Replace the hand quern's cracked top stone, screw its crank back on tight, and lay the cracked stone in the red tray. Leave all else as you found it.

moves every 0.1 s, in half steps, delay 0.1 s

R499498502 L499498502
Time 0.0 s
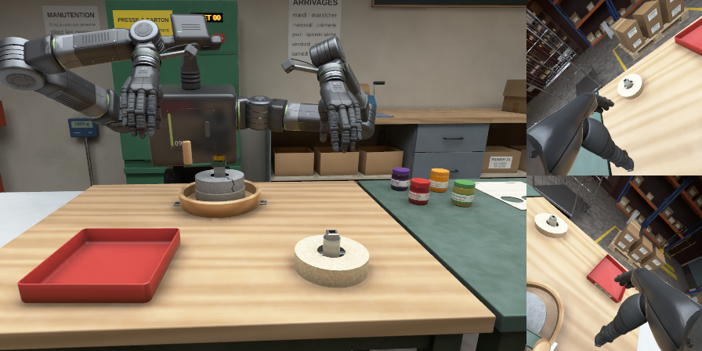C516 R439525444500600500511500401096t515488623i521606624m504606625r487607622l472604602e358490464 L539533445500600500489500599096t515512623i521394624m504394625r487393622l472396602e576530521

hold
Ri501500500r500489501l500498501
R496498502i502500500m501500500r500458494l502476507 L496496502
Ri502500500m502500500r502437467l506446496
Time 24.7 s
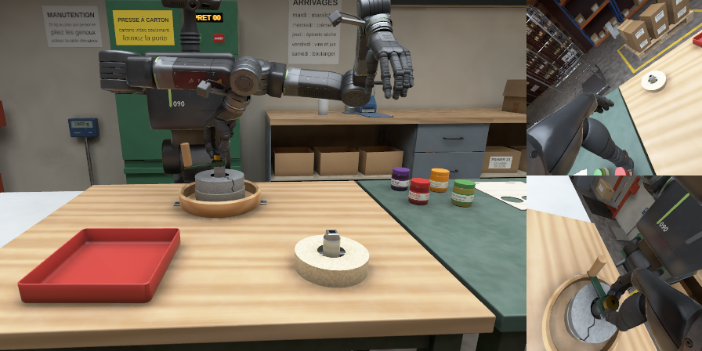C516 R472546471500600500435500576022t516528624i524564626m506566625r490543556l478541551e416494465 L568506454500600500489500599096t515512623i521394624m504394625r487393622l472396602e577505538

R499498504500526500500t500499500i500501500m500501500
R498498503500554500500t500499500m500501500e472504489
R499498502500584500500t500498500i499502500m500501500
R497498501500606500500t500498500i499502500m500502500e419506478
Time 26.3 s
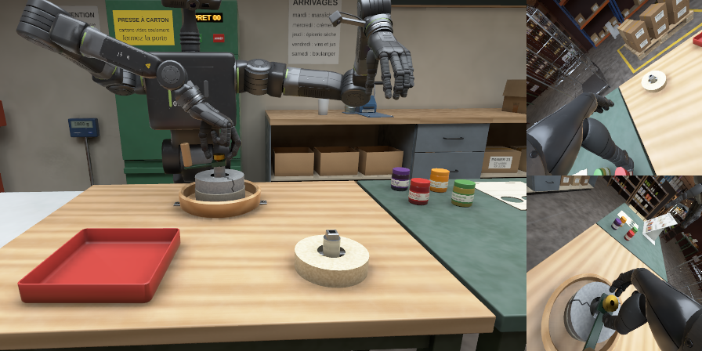C516 R472546471499600500600501497040t515519624i524574625m507574625r490540565l479540559e375468465 L568506454500600500489500599096t515512623i521394624m504394625r487393622l472396602e577505539

R498498503501558498500e506514494
R499498502500564500500e500550478
R498498499498582499500e521560475
R498496499498602499500
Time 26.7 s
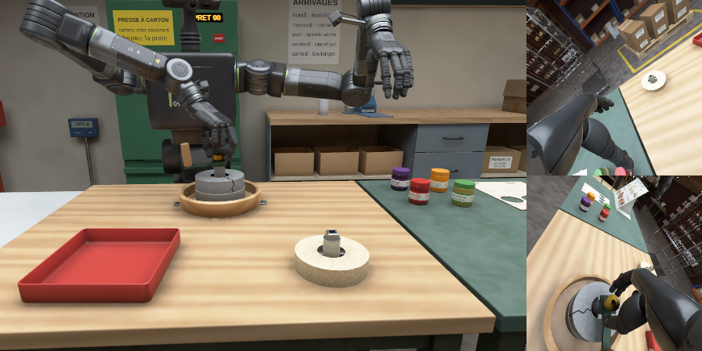C516 R471546471499600501589501455040t515519624i524574625m507574625r490541566l479540559e377468465 L568506454500600500489500599096t515512623i521394624m504394625r487393622l472396602e577505539

R500496500498614499500
R502498501500620500500e615492507
R501498503499620502500
R499498502499620502500e609550502
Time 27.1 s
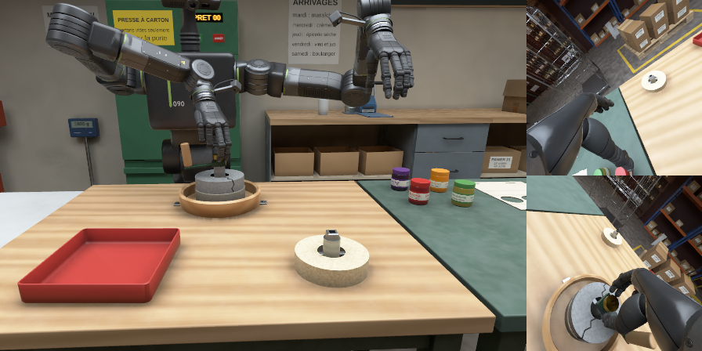C516 R472546471501600501532500405040t515519624i524574625m507574625r490541566l479540559e391472463 L568506454500600500489500599096t515512623i521394624m504394625r487393622l472396602e577505539

R496498502499620502500e594582500
R493502503501616503500
R496500502501600503500e570526517
R498500503501576503500
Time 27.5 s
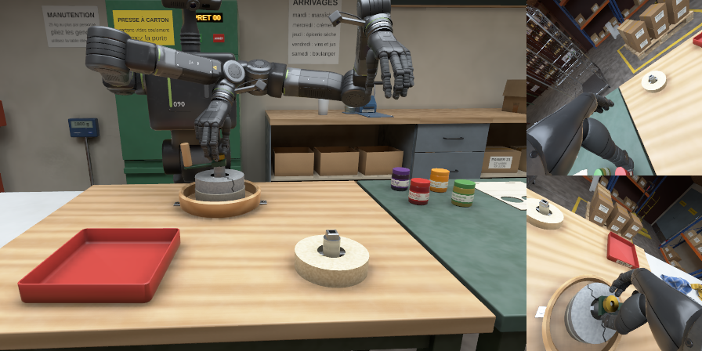C516 R472546471501600500454500411040t515519624i524574625m507574625r490541566l479540559e410483464 L568506454500600500489500599096t515512623i521394624m504394625r487393622l472396602e577505538

R498498503502544501500
R497500505502516501500
hold
R497498501
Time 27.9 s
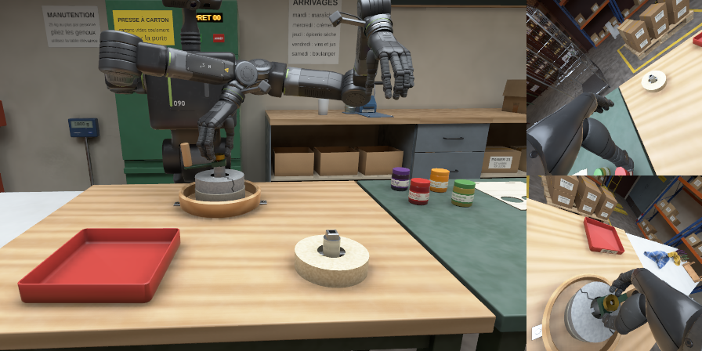C516 R472546471500600500432500427040t515519624i524574625m507574625r490541566l479540559e416485466 L568506454500600500489500599096t515512623i521394624m504394625r487393622l472396602e577505539

hold
Rt500505500i500496500m500495500
hold
Rt500505500i500496500m500495500
Rt500504500i500496500m500495500
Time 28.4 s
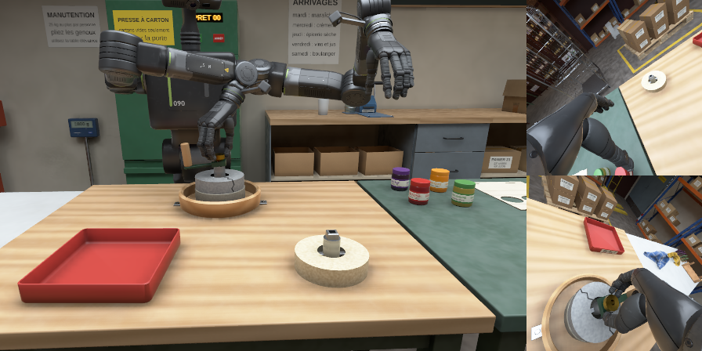C516 R472546471500600500432500426033t515523624i524571625m507570625r490541566l479540559e416485466 L568506454500600500489500599096t515512623i521394624m504394625r487393622l472396602e577505539

Rt500504500m500495500
Rt500499500i500496500m500495500
Ri500496501m500500499
Ri500496500m500500499
Rt500504499i500499499m500497499
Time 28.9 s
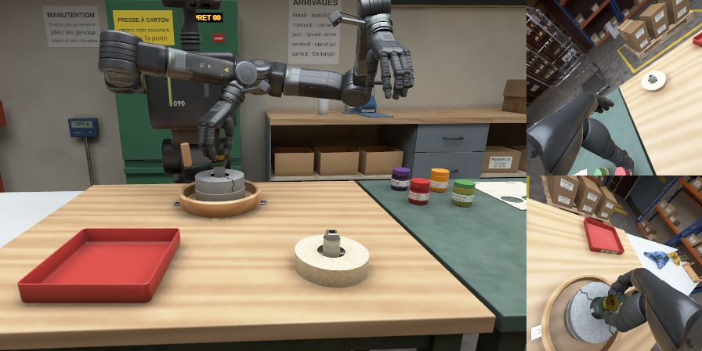C516 R472546471500600500432500426028t515523624i524566626m507566625r490541566l479540559e416485466 L568506454500600500489500599096t515512623i521394624m504394625r487393622l472396602e577505539

Rt501511498i499497499m499493499r500500498l500500499
R498498503500486500500t501512497i499496498m499493498r500500497l500500497
R498498503500462500500t501513497i499494498m500493497
R497498501498434499500t500513497m500492497r500500497l501500498e465474491
R497496501501406498500r500500497l501501498e445484485
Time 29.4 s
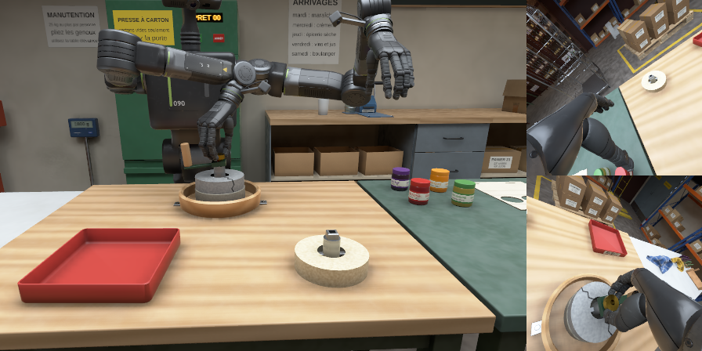C516 R472546471499600500441500420024t516526624i524566625m506565625r490540563l479540557e415484465 L568506454500600500489500599096t515512623i521394624m504394625r487393622l472396602e577505539

R499496502500388500500l501501498e420504476
R499498502500382500500r500500497l500500498
R499498502499380497500t499514497i499493499m500492497l500500498e391500483
R499496502501380498500r500501497l500500498
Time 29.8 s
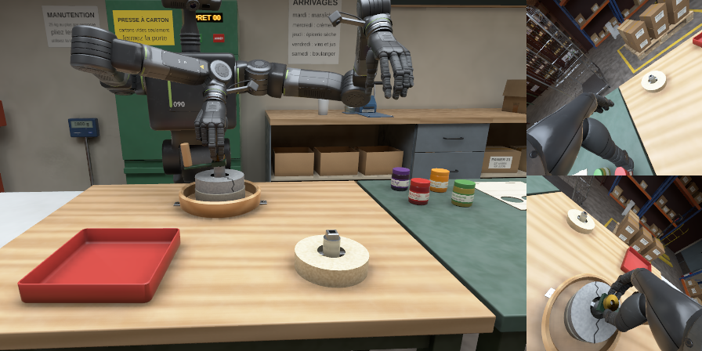C516 R472546471499600500508500400024t516526624i524565625m506565625r490540560l479540554e400483461 L568506454500600500489500599096t515512623i521394624m504394625r487393622l472396602e577506538

R498496503500384500500t499515496l500501498e390502497
R498498503500388500500t500517495i499492497m500491496
R498498503501396498500t500519494i499491497m500490496r499501499l500501499
R496498502501408498500e448502506
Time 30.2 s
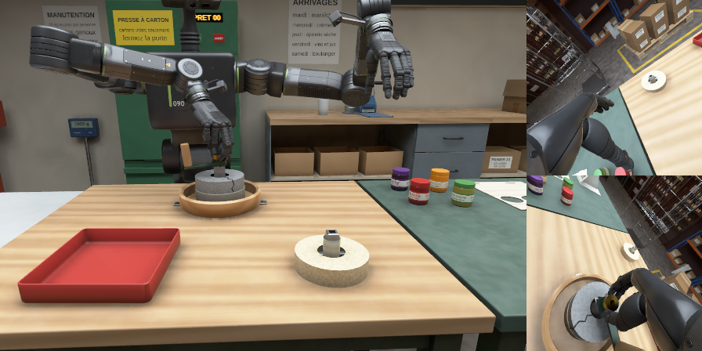C516 R472546471499600500578501437024t515526624i524565625m506565625r490541557l479541552e379483461 L568506454500600500489500599096t515512623i521394624m504394625r487393622l472396602e577505539

R497498501501416498500r499501499
R499498502501420498500t500518495r500501499
R499496502501422498500e493538496
R499496502501422498500
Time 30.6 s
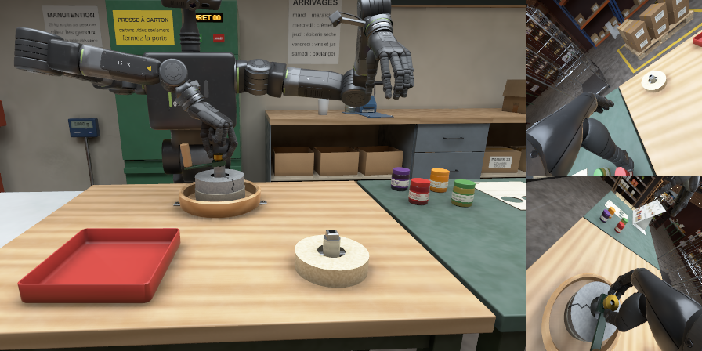C516 R472546471499600500600501492023t515526624i524565625m506565625r490542556l478542551e371484461 L568506454500600500489500599096t515512623i521394624m504394625r487393622l472396602e577505539

R499498502501420498500
R499498502500410500500
R498498503500398500500
R498498503500386500500
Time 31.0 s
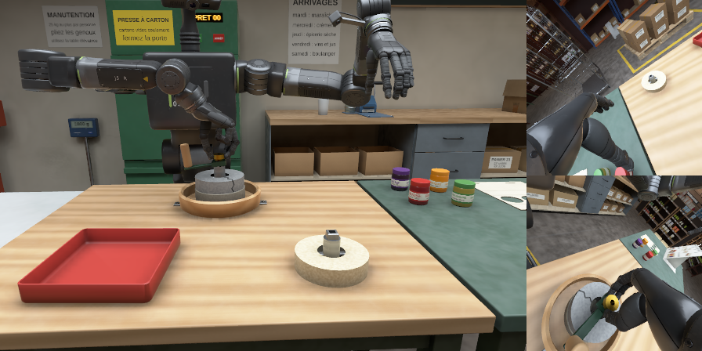C516 R472546471500600500589500546023t515526624i524565625m506565625r490543556l478542551e374495460 L568506454500600500489500599096t515512623i521394624m504394625r487393622l472396602e577505539

R499498502500382500500e601520499
R499498502498380499500
R498498503498380499500e612482512
R496498502500380500500e612466519
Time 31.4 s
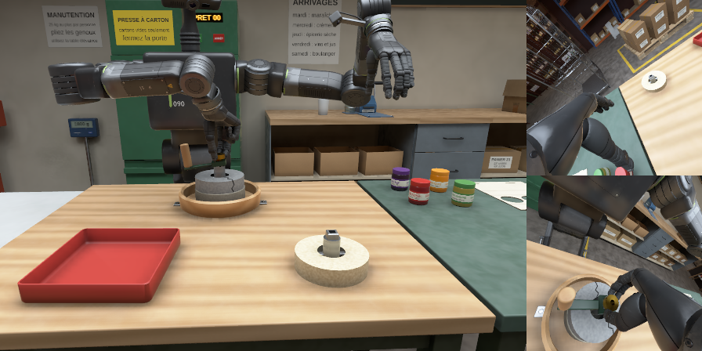C516 R472546471500600500529500596023t515526624i524565625m506565625r490543556l478542551e393501459 L568506454500600500489500599096t515512623i521394624m504394625r487393622l472396602e577505539

R496498502499382502500
R499498502499400502500
R499496502497422501500e561484521
R497496501497452501500
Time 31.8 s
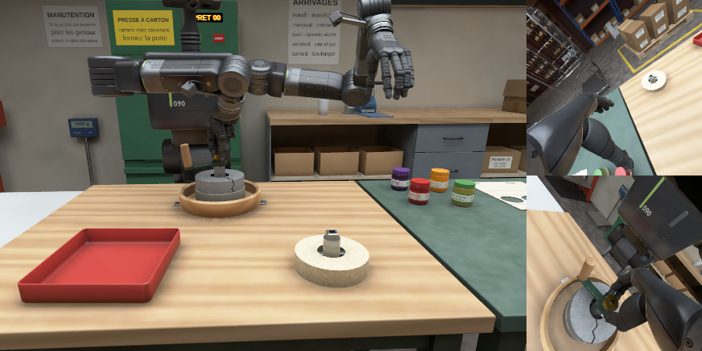C516 R472545471501600501460499591023t516526624i524565625m506564625r490543556l478542551e412497463 L568506454500600500489500599096t515512623i521394624m504394625r487393622l472396602e577505539

hold
hold
R496498499497500501500t499518495i499492498
hold
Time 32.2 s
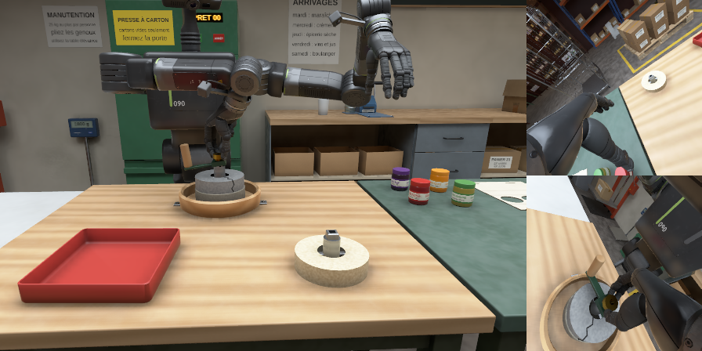C516 R472545471500600501436499576023t515527624i524565625m506564625r490543556l478542551e416495465 L568506454500600500489500599096t515512623i521394624m504394625r487393622l472396602e577505538

hold
Rt500510498i499495499m500495498
R497496501500504500500t501501500i500499500m500499500
R497496501500524500500t501499500i500501500m500501500
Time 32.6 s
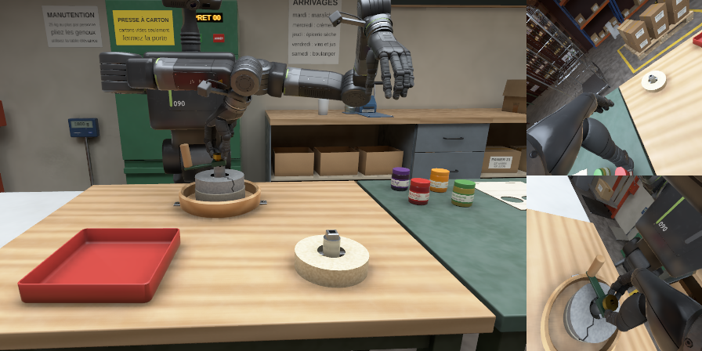C516 R472545471500600500436500576023t514527624i524565625m506564625r490543556l478542551e416495465 L568506454500600500489500599096t515512623i521394624m504394625r487393622l472396602e577505538

R497498501500552500500t501499500i500502500m500501500
R497498501500582500500t501498500i500502500m500501500e444508483
R497498501500604500500t501498500i500503500m500502500
R497498501498616499500t500494500i500506500m500508499r500498502l500499502e402504478
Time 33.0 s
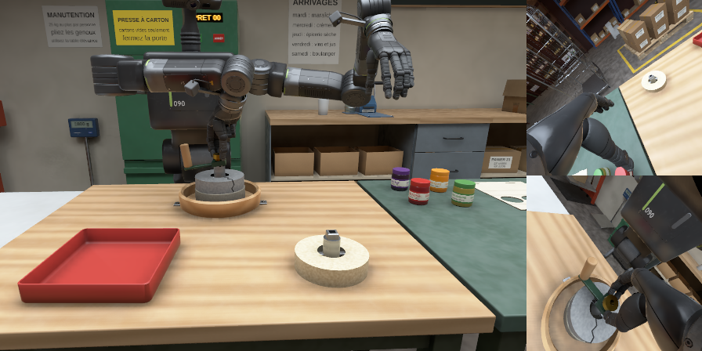C516 R472545471500600500463500593028t515524624i524568625m507567626r490543556l478542551e410496463 L568506454500600500489500599096t515512623i521394624m504394625r487393622l472396602e577505538

R496498502498622499500t500496500m500508499r500498506l500499503
R498496503501620498500m500505500r500500505l501497504e390492489
R498496503502620497500r500500503l501499505
R499498502499618497500r500500502e404464504
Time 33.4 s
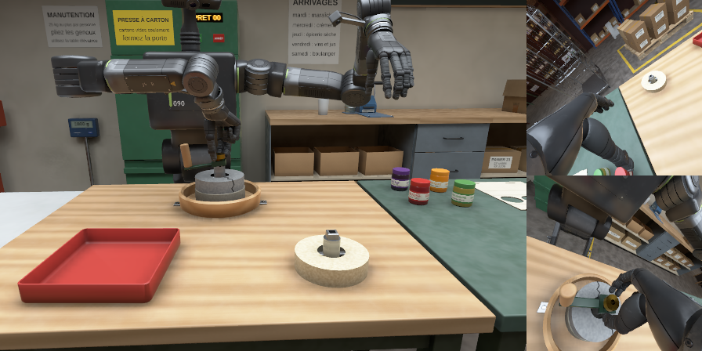C516 R472546471499600499543501590039t515520624i524573625m507575625r490541561l478540554e389496459 L568506454500600500489500599096t515512623i521394624m504394625r487393622l472396602e577505539

R498498503499614497500r500500502l500500503e426432511
R499496504499598497500r500500502
R499496504499582497500r500500502e477412516
R498498503501572498500r500500502l500500501
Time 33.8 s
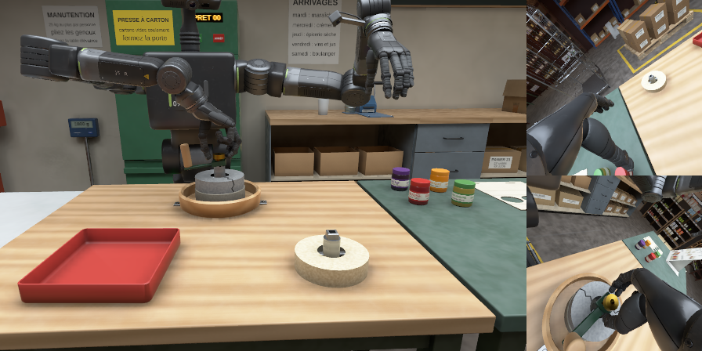C516 R472546470499600499590501543040t515519624i524574625m507575625r490541563l479539558e374485461 L568506454500600500489500599096t515512623i521394624m504394625r487393622l472396602e577505539

R496498502501568498500
R498498503501564498500r500499501e514446514
R498498503500562500500r500499501e513492502
R498498503500566500500e508534488
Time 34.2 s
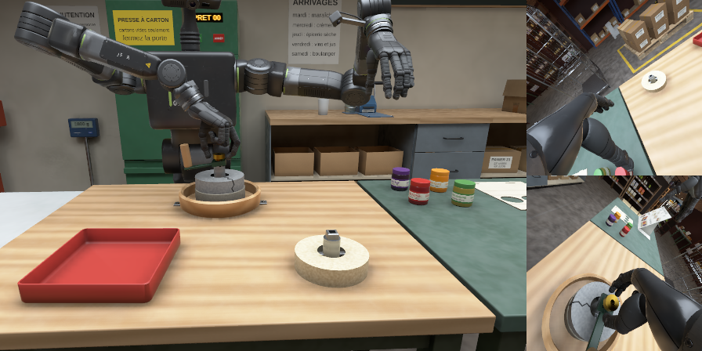C516 R472546471499600500599501489040t515519624i524574625m507575625r490541565l478539559e374470464 L568506454500600500489500599096t515512623i521394624m504394625r487393622l472396602e577505539

R499498502498580499500e519562479
R498496499498598499500 Le500498500
R500496500498610499500e583520490
R502494501498616499500e606500498
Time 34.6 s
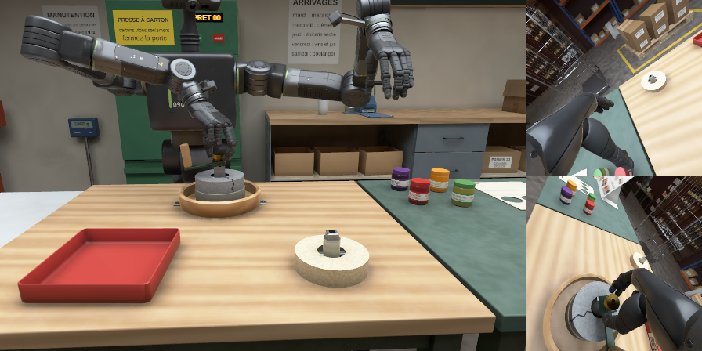C516 R471546471499600501579501439040t515519624i524574625m507575625r490540566l478539559e378478462 L568506454500600500489500599096t515512623i521394624m504394625r487393622l472396602e577506538

R501500503500620500500
R499498502499622502500
R496500502501620503500
R496500502501620503500
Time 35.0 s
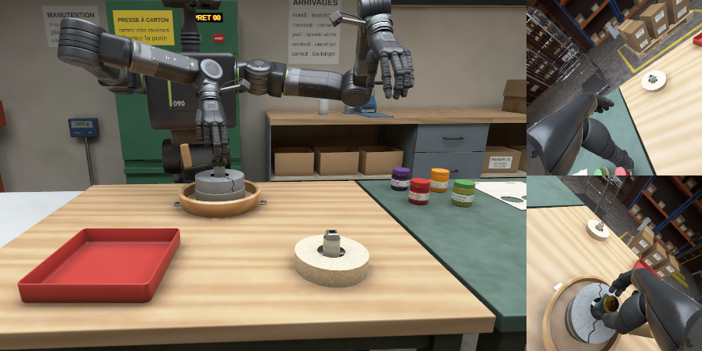C516 R472545471501600500520500402040t515519624i524574625m507575625r490540566l478539559e399480462 L568506454500600500489500599096t515512623i521394624m504394625r487393622l472396602e577505539

R496500502501606503500
R498498503501586503500
R498498503499556502500e537508513
R496500502500526500500
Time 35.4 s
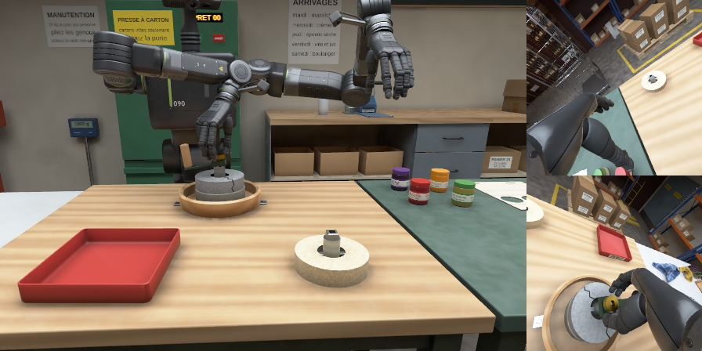C516 R472545471500600500441500419040t515519624i524574625m507575625r490540566l478539559e414486465 L568506454500600500489500599096t515512623i521394624m504394625r487393622l472396602e577505538

hold
R497498501
hold
Rt500504500i500497500m500496500
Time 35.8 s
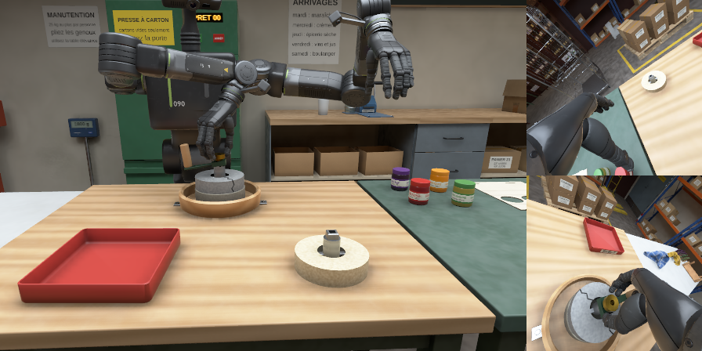C516 R472545471500600500432500427040t515519624i524574625m507575625r490540566l478539559e416486466 L568506454500600500489500599096t515512623i521394624m504394625r487393622l472396602e577505538

Rt500505500i500495500m500495500
Rt500505500i500495500m500495500
Rt500504500i500495500m500495500
Rt500504500i500495500m500495500
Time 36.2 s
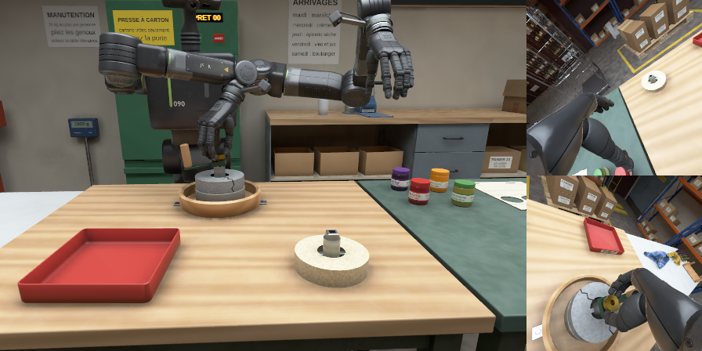C516 R472545471500600500432500427029t515525624i524569625m507569625r490540566l478539559e416486466 L568506454500600500489500599096t515512623i521394624m504394625r487393622l472396602e577505538

Rt500504500i500495500m500495500
Rt500504499i499498499m500498499
Rt501511497i499495498m499495498r500501498l501500498
Rt502519494i498492497m499492496r500500497
Rt502519494i498490497m500491496r500500497l501500497
R496498502500494500500t502519494i498489497r500500497
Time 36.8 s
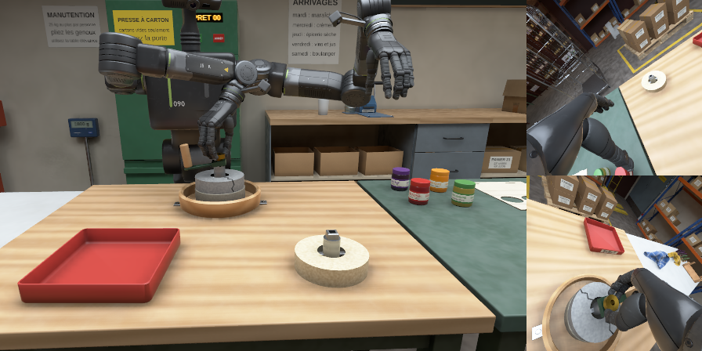C516 R472545471500600500432500426023t515528624i524566625m506566625r490540564l479539558e416486466 L568506454500600500489500599096t515512623i521394624m504394625r487393622l472396602e577505538

R497498501500472500500m500491497r500500497l501500498
R497498501500446500500r500500497l500500498
R497498501500416500500r500500497l500500498e454472489
R497498501500394500500e430480483
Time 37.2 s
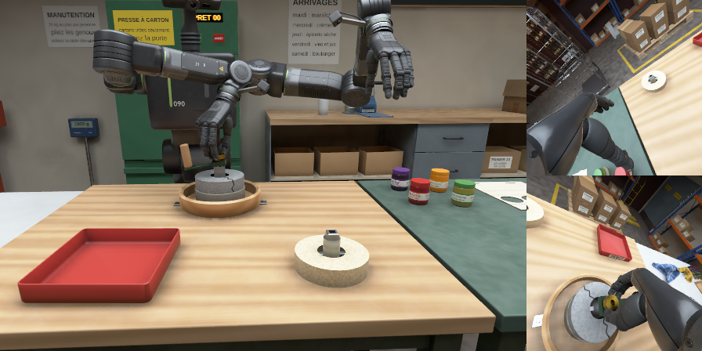C516 R472545471500600500453500412023t516528624i523566625m506565625r490540560l479539555e413484465 L568506454500600500489500599096t515512623i521394624m504394625r487393622l472396602e577505538

R499498502500382500500t501519494m500492497r500501497l500501498
R499498502500382500500e399512479
R499498502500380500500 Le500500500
R499498502501382498500r499501499l500501499
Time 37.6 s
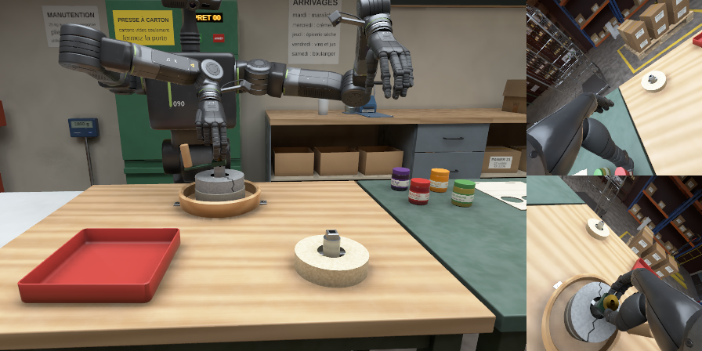C516 R472545471499600500530500405023t515528624i523566625m506565625r490541557l479540553e396482461 L568506454500600500489500599096t515512623i521394624m504394625r487393622l472396602e577505538

R497498501501386498500
R496498502501390498500
R498498503501400498500t500519494r500501499l500501499
R499498502501412498500e461500505
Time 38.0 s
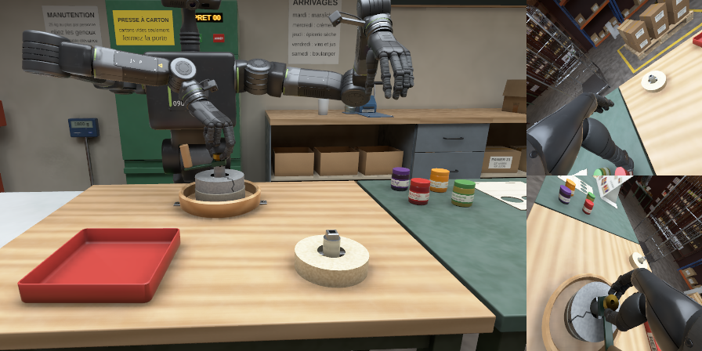C516 R472545471499600500589501454023t515528624i523566625m506565625r490542557l478541552e376485461 L568506454500600500489500599096t515512623i521394624m504394625r487393622l472396602e577505539

R499498502501420498500
R499498502501420498500
R499498502501420498500e502550494
R499498502500418500500
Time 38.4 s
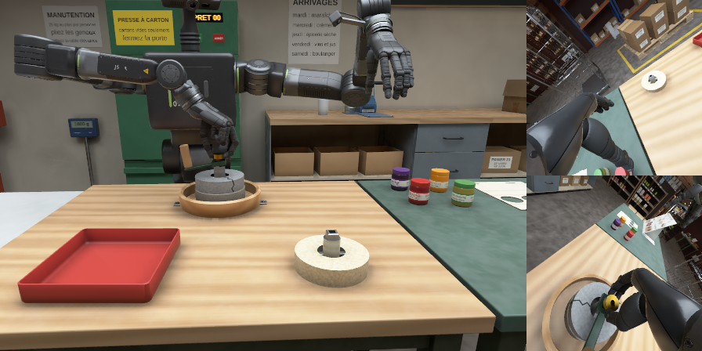C516 R472545471500600500600500508023t514527624i523566625m506565625r490542556l478542551e370487461 L568506454500600500489500599096t515512623i521394624m504394625r487393622l472396602e577505539

R499498502500408500500
R499498502498398499500
R499498502498390499500
R499498502500382500500
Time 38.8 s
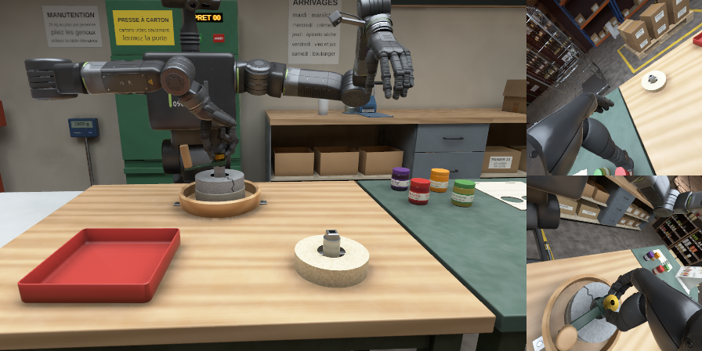C516 R472545471500600500575500566023t514528624i523566625m506565625r490542556l478542551e377498460 L568506454500600500489500599096t515512623i521394624m504394625r487393622l472396602e577505538

R499498502500380500500e615508504
R499498502500378500500e618484510
R498498503497380501500e616464517
R498498503497380501500e607464523
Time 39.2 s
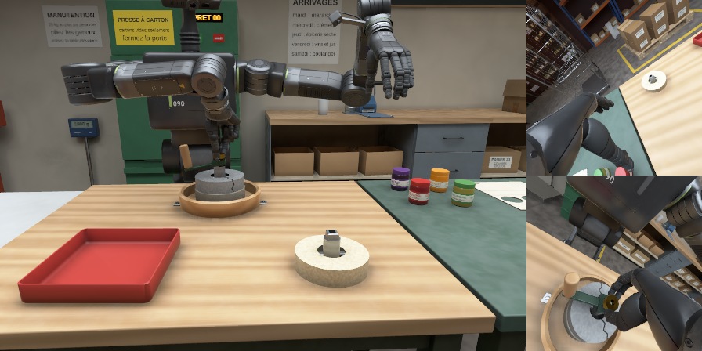C516 R472545471501600501502499600023t515527624i523566625m506565625r490542556l478542551e397501460 L568506454500600500489500599096t515512623i521394624m504394625r487393622l472396602e577505538

R498496503499394502500e589466525
R499498502499416502500
R498498503496446502500
hold
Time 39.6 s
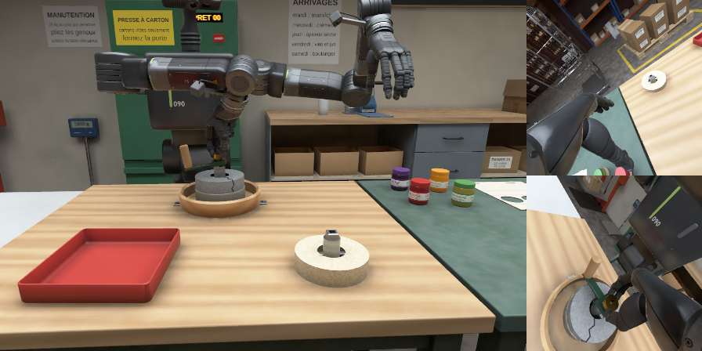C516 R472545471501600501444499583023t515527624i523566625m506565625r490542556l478542551e414495464 L568506454500600500489500599096t515512623i521394624m504394625r487393622l472396602e577505538

hold
hold
R497498501499498502500t500513497i500493499m500495499
R497498501499502502500t500503500i500498500m500499500
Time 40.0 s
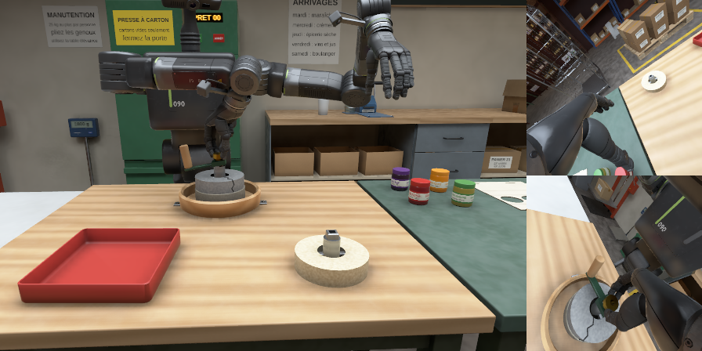C516 R472545471500600501436500577023t515527624i523566625m506565625r490542556l478542551e416495465 L568506454500600500489500599096t515512623i521394624m504394625r487393622l472396602e577505538

R496498502497524501500t500499500i500501500m500501500e491496496
R497498501498552499500t500499500
R497498501498584499500t500499500i499502500m500502500e443504481
R496498499500608500500t500498500i500503500m500503500
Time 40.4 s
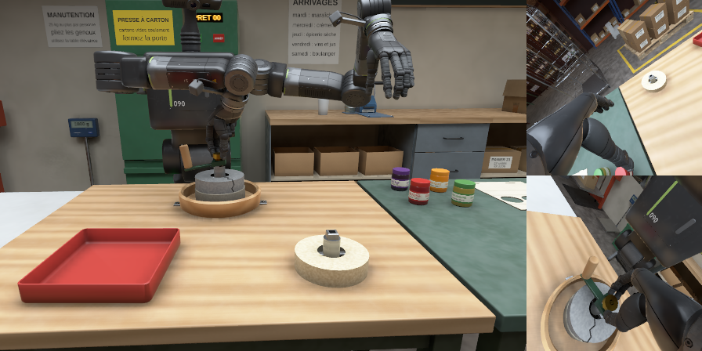C516 R472545471500600500455500589027t515525624i524567625m506566625r490542556l478542551e413494464 L568506454500600500489500599096t515512623i521394624m504394625r487393622l472396602e577505538

R494498501500618500500t501495500i500506500m500507500r500499502l500499501e400504477
R496498502500620500500r500497503l501498505
R497498501500620500500t500497500r500499506l500499503e391490491
R499496502501620498500r500499504l501498503
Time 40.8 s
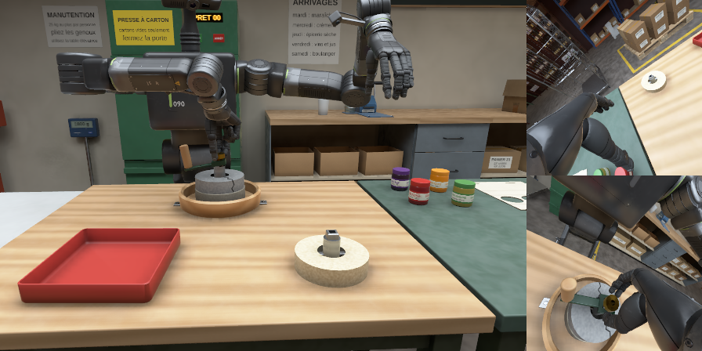C516 R472545471499600500533501594038t515520624i524573626m506573625r490540559l478540554e395495460 L568506454500600500489500599096t515512623i521394624m504394625r487393622l472396602e577505538

R497496501499618497500m500501500r500500503l501498503e406458505
R496498502499614497500r500500502e427428512
R496498502499598497500r500500502
R498496503499580497500r500500502l500500502e484408521
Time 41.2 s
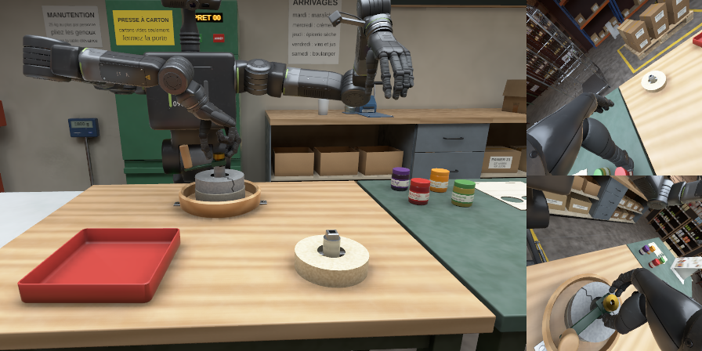C516 R472545471499600500590501543039t515520624i524574626m506574625r490540563l479538557e376487460 L568506454500600500489500599096t515512623i521394624m504394625r487393622l472396602e577505539

R499496502498570499500r500500502
R499498502500566500500r500500502
R498498503500562500500l500501501e523428523
R495498504500560500500e513474509
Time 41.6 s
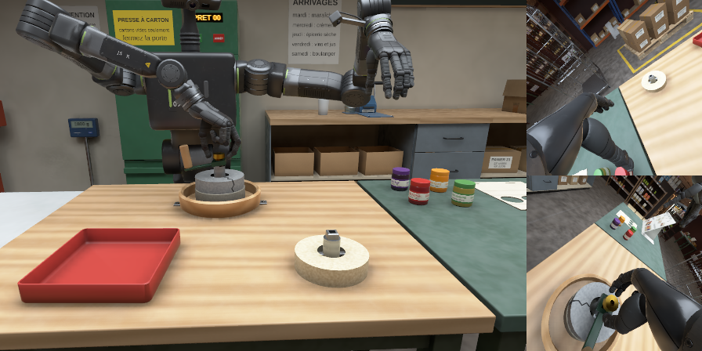C516 R472545471499600500600501495039t515519624i524574626m506574625r490540566l479538559e375468465 L568506454500600500489500599096t515512623i521394624m504394625r487393622l472396602e577506538

R496498502501560498500e503518492
R497498501501568498500e504556479
R499496497498588499500e532554478
R500498500498606499500
